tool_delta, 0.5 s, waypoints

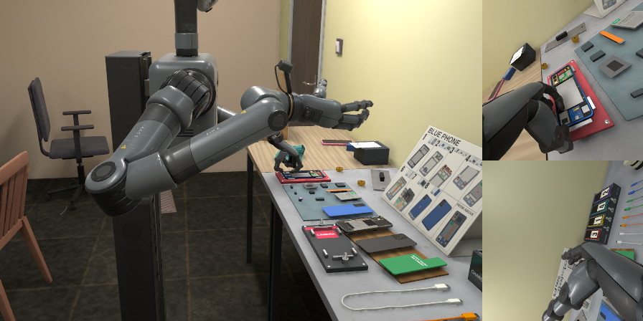R 241 178 1035, 59 -17 79, 77 42 -48, 96, tips 17 -13 122, 29 106 123, 6 107 125, -18 107 121. L 184 593 1665, -12 99 -3, -95 -12 -30, 17, tips 17 -23 108, 26 -69 109, 6 -44 74, -13 -40 66. Base. Camera 610, 0 31 95, 100 -1 0

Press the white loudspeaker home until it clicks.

R500500500 L500502489500500500522t499516510i501483511m500500501r500500500
